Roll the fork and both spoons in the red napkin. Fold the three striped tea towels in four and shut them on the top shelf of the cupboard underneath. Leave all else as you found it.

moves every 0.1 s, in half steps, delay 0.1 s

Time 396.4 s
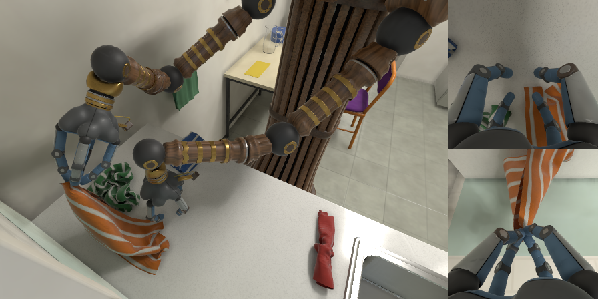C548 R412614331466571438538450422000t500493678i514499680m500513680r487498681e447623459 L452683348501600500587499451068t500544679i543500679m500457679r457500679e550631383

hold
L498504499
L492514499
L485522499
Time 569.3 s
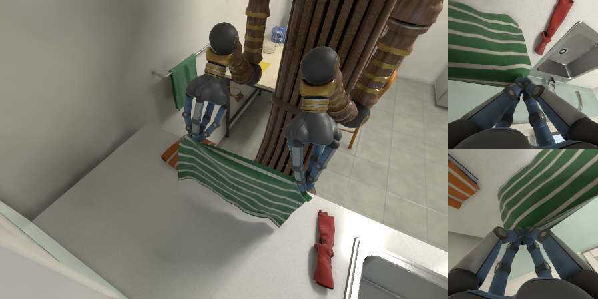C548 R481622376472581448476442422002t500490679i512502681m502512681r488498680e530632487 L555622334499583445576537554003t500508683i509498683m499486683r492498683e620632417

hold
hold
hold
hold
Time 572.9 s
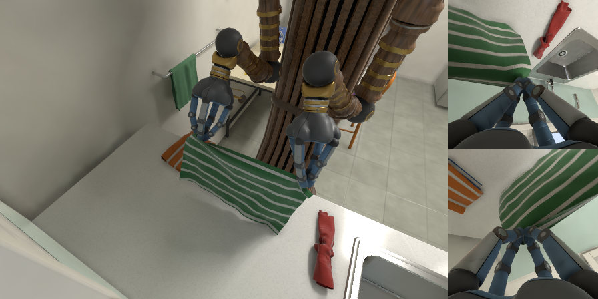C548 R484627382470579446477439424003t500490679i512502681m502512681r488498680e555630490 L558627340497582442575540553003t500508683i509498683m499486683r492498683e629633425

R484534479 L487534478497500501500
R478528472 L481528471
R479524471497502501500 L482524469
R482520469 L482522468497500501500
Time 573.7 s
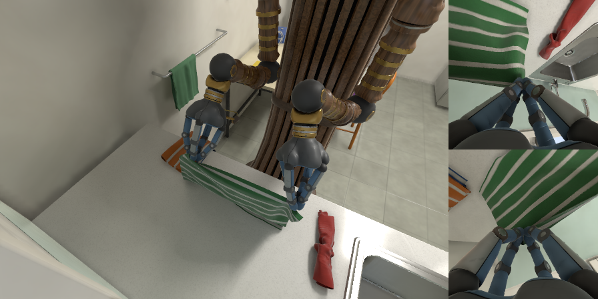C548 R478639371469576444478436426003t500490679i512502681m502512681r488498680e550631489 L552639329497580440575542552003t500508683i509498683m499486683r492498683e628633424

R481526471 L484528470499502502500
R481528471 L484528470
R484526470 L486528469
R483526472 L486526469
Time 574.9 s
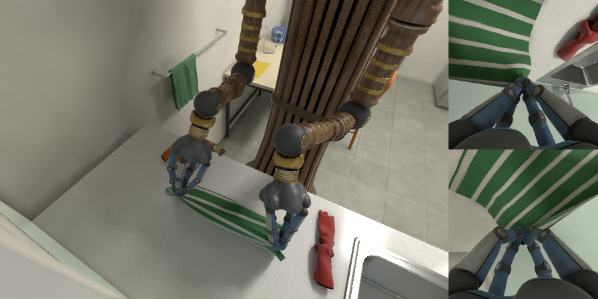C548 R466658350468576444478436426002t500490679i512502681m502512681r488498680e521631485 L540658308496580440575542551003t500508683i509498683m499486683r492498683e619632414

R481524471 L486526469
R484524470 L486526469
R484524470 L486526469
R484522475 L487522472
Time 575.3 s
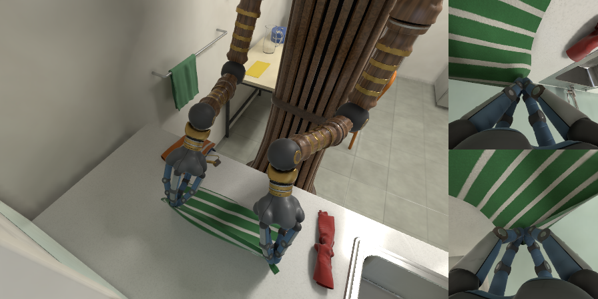C548 R462664343468576444478436426002t500490679i512502681m502512681r488498680e510629482 L536664301496580440575542551003t500508683i509498683m499486683r492498683e616631410

R484516479 L490518475
R490510486 L494512483
R493506491 L495506490
L500502496
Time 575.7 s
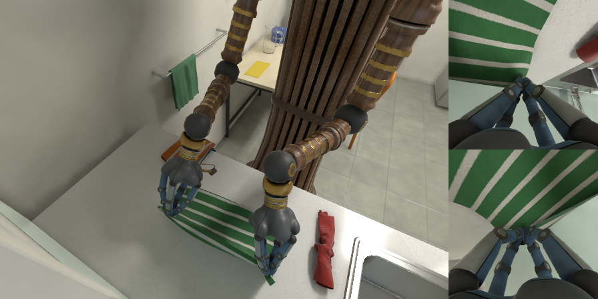C548 R460668338468576444479436426003t500490679i512502681m502512681r488498680e504627479 L533668296496580440575542551003t500508683i509498683m499486683r492498683e613630407

hold
hold
hold
L503500499
hold
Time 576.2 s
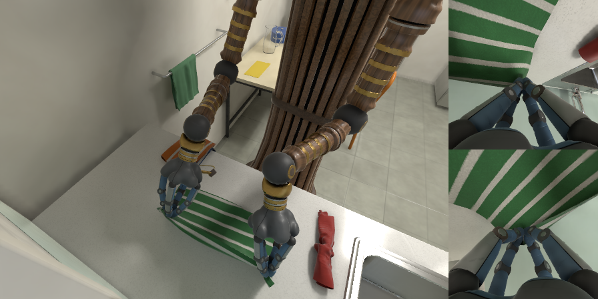C548 R459669337469576443479436426002t500490679i512502681m502512681r488498680e503627479 L533669295496580440575542551003t500508683i509498683m499486683r492498683e613630406

hold
hold
hold
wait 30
R500494504501496503500 L504496506
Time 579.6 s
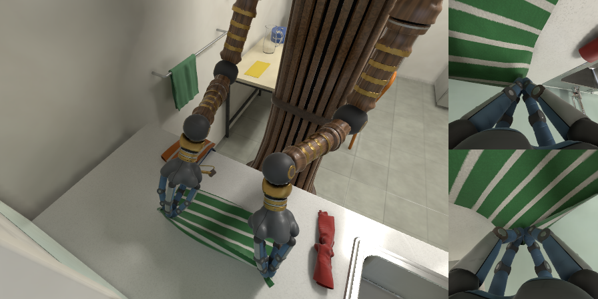C548 R459669337469576443479436426002t500490679i512502681m502512681r488498680e503627479 L533669295496580440575542551003t500508683i509498683m499486683r492498683e613630406

R501488509505492504500 L506492513499500497500
R501482513509488505500 L509488521500500496500
R501478515511484506500 L512484526500502496500
R503480520512482507500 L511484528500502496500
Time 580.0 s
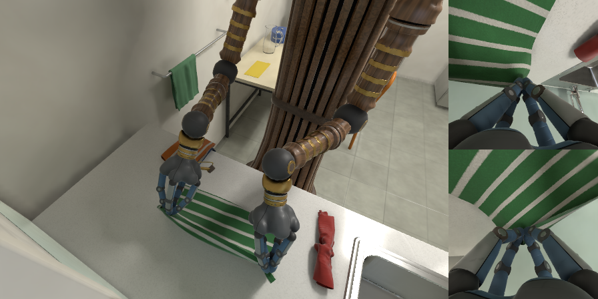C548 R459667338470577444484438423002t500490679i512502681m502512681r488498680e503627479 L534668298497580440576541551003t500508683i509498683m499486683r492498683e614630407

R505484521513482505500 L511486528498502495500
R506488524514482503500e470492501 L513488528498502493500
R506488524516482504500 L513490528500502494500
R506494524516484504500 L513492528500502494500
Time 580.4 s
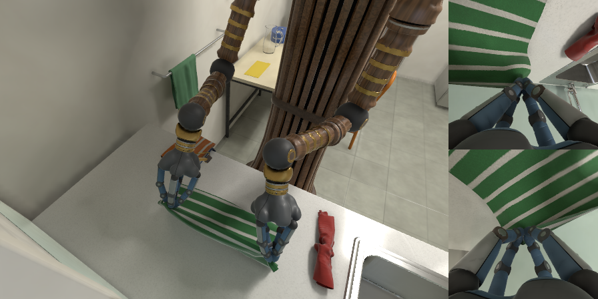C548 R460663343475582448499446416002t500490679i512502681m502512681r488498680e499626480 L536664304499579439578538549003t500508683i509498683m499486683r492498683e616631411

R507500522516486502500 L512494530498500493500
R507508522515486499500 L514496531498500493500
R507512520513488499500 L515496529498502493500
R508514518513490499500 L513502528500502496500
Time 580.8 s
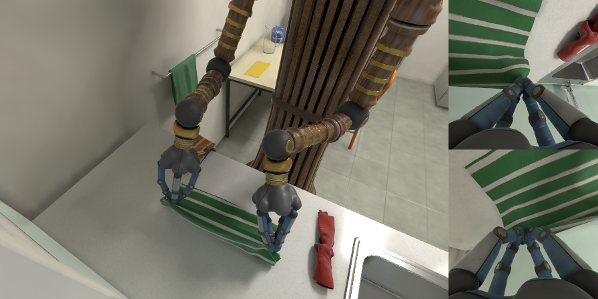C548 R461665348479587455509456411002t500490679i512502681m502512681r488498680e495625480 L539663311503579439581535548003t500508683i509498683m499486683r492498683e618632414

R508516518513490499500 L513508527500502496500
R508516518513490499500 L512514524500502494500
R507516520513490499500 L510518523500502494500
R508516518513490499500 L510520525500502494500
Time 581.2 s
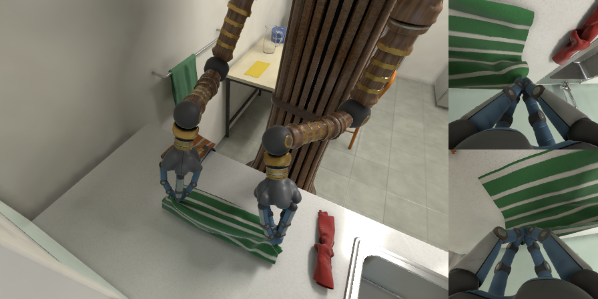C548 R463668352483591461516464408002t500491679i512503682m502512681r488498680e493624480 L541666316505579438583531546003t500508683i509498683m499486683r492498683e621632417

R506516517513490499500 L512518524500502494500
R508516518514490497500 L512518524
R508518518514490497500 L512520524501500496500
R508516518511490498500 L510520523502502494500
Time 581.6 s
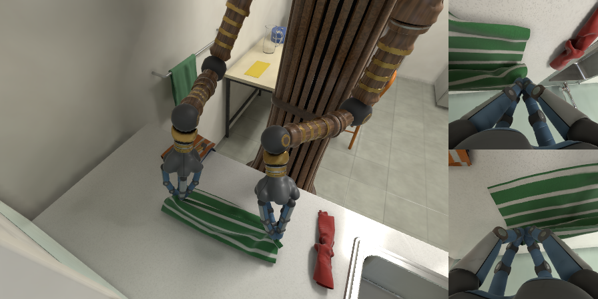C548 R464672355487594468522472407002t500491679i512503682m502512681r488498680e490623479 L542669321507578438585528545003t500508683i509498683m499486683r492498683e624633420

R509516516511490498500 L510520523500502494500
R506516517511492498500 L510520523500502496500
R506516517511492498500 L510522523501502496500
R508516518510492497500 L510522523502502494500
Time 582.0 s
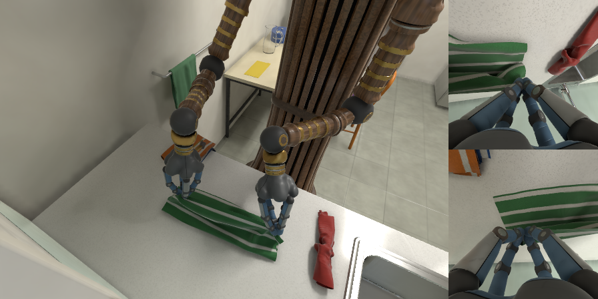C548 R466676359490597476528479406002t500491679i512503682m502512681r488498680e488622478 L544674326509578439586525544003t500508683i509498683m499486683r492498683e627633423

R508516518511492498500 L511520521502502494500
R507518515511490498500 L511520521501502496500
R508516514510490497500 L511520521500502496500
R507514515510492497500 L510518519500502496500
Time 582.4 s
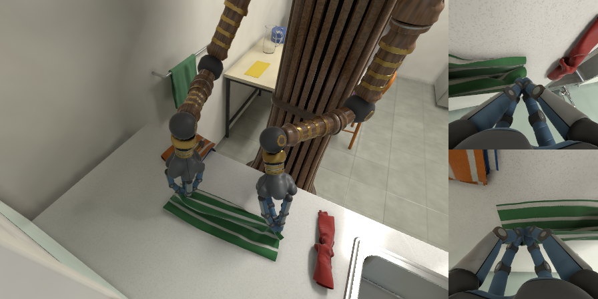C548 R467681363494598484535487407002t500491679i512503682m502512681r488498680e487621477 L547680331511579440588521543003t500508683i509498683m499486683r492498683e629633425

R508512514510494497500e484490492 L509514516501500496500
R505510508505496498500e486490492 L506510513
R502506505503496499500 L505506508
Rm498473482 L504502506500502500500
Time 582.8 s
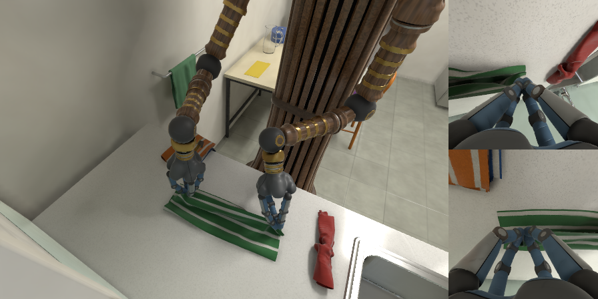C548 R468684365496599489539491408002t500491679i512503682m502512681r488498680e485619476 L548683334513579440589518543003t500508683i509498683m499486683r492498683e630633427

R503498503502500501500 L503500503
hold
hold
hold
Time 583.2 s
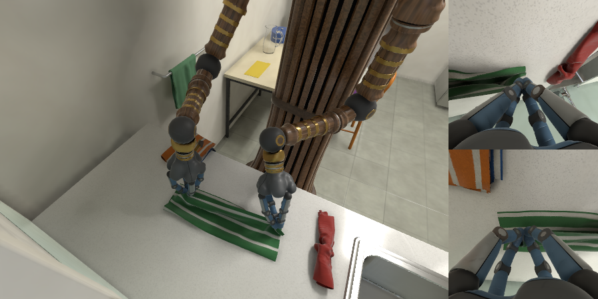C548 R468684366496599490539492408002t500491679i512503682m502512681r488498680e484619476 L548683334512579440589518542003t500508683i509498683m499486683r492498683e631633427

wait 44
R501494498 L500494496
R498490495497500501500 L497486490
R497486490495500502500 L496480483
R496484488495500502500 L493474478
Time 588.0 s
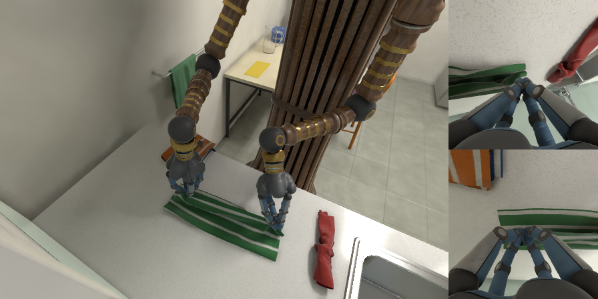C548 R468682365496599489539491408002t500491679i512503682m502512681r488498680e484619476 L547681333512579440589518542003t500508683i509498683m499486683r492498683e630633426

R496482488495500502500 L492472476498500499500
R496480488493500502500 L494472476
R496480488493500502500 L493472478
R496480488495500502500 L491470477497500501500
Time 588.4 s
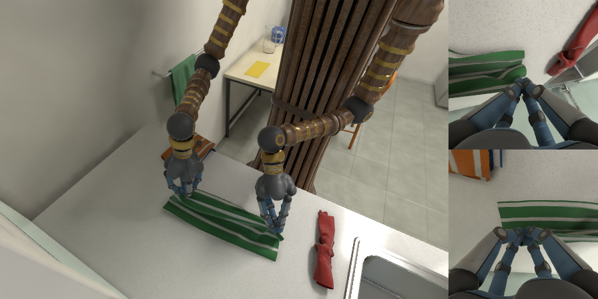C548 R467679361495599484539487409002t500491679i512503682m502512681r488498680e483618476 L545676328512578439589518542003t500508683i509498683m499486683r492498683e627633423

R496482488494500504500 L492474476
R496482488494500504500 L491478473499500502500
R496480488495500502500 L489482472
R495480485495500502500 L487484472500502500500
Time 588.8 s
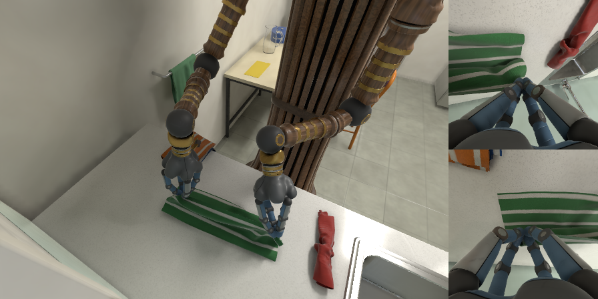C548 R465675358493598480540485409002t500491679i512503682m502512681r488498680e483618475 L543670322512578439589519542003t500508683i509498683m499486683r492498683e623632420

R495482485494500504500 L485484471500504500500
R495482485492500503500 L487484472501504503500
R495484485492502503500 L488482470
R495486485492502503500 L488482470499504502500
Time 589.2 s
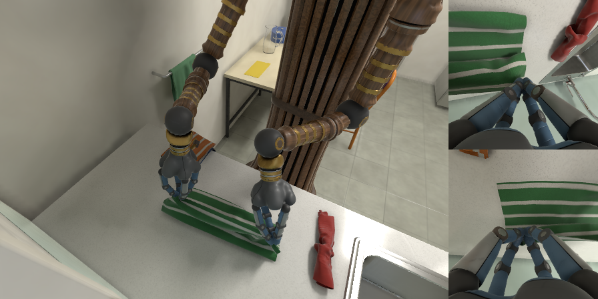C548 R464672355491597476540482410002t500491679i512503682m502512681r488498680e482617474 L540668316510578439590520540003t500508683i509498683m499486683r492498683e619632415

R493486485492502503500 L487484472
R493486485492502503500 L487486472500502500500
R493486485494502504500 L488492470500504500500
R494488483494502504500 L486498469
